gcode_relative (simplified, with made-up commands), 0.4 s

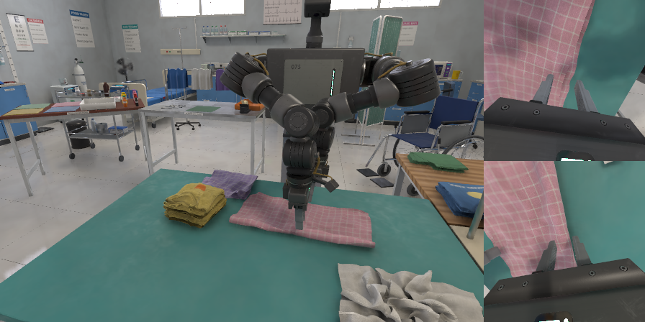R 572 -18 832, -5 8 -100, 99 -13 -6, 32. L 397 13 825, 3 -8 -100, -99 12 -4, 42. Base. Camera 1242 -55 1277, -91 -18 -37, -19 98 0

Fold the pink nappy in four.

T1 G91 G1 X1.2 Y4.0 Z-5.1 A-0.5 B0.1 C0.0 S31.8
T2 G91 G1 X-0.8 Y-0.8 Z-0.8
